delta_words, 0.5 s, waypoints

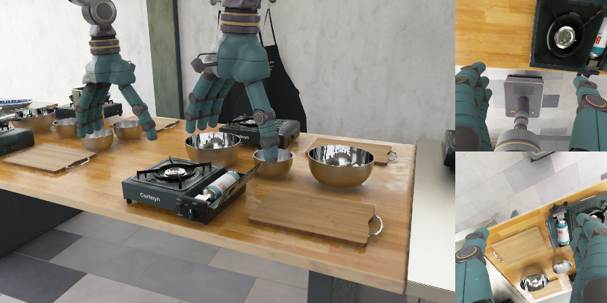R 7 260 859, -8 99 8, -67 -11 73, 202, tips 0 -119 232, 37 116 235, 0 116 235, -37 116 235. L -348 321 1140, 3 100 4, 92 -1 -38, 202, tips 0 120 232, 37 -117 234, 0 -117 234, -37 -117 234. Camera 1337, -1 33 94, 100 2 0

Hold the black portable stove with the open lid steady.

R left 61 down 46 away 118 tipaway 10 cw 36 tipleft 4t500500500i500500500 L left 48 down 56 near 9 tipaway 4 ccw 6 tipright 2
